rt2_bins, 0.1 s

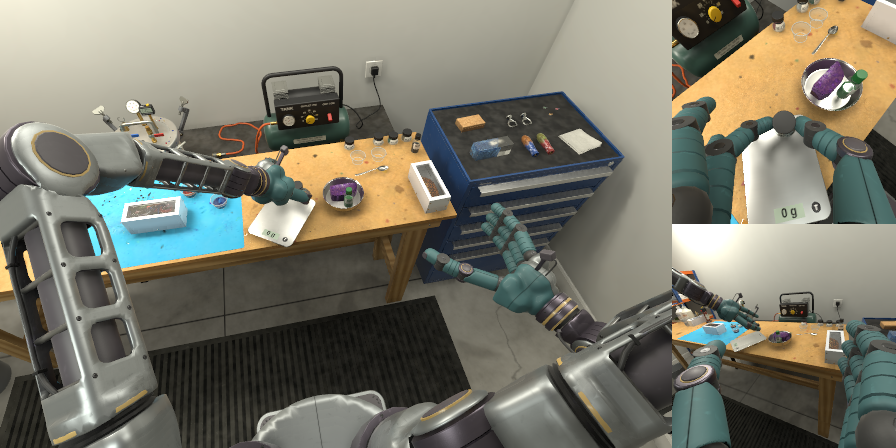R 469 -441 1171, 91 40 -9, 39 -91 -13, 202, tips 0 -119 232, 37 116 235, 0 116 235, -37 116 235. L 869 -41 1005, 48 -46 -75, -72 -69 -4, 31, tips 0 32 232, 37 -125 232, 0 -28 235, -37 -125 232. Camera 44 -16 1937, 57 -11 -82, -20 -98 0

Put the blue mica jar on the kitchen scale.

0 128 128 128 128 128 128 0 128 128 128 128 128 128 128 128 128 128 128 128 129 138 121 128 132 124 235 128 128 128 128 128 128 128 128 128 128 128 128
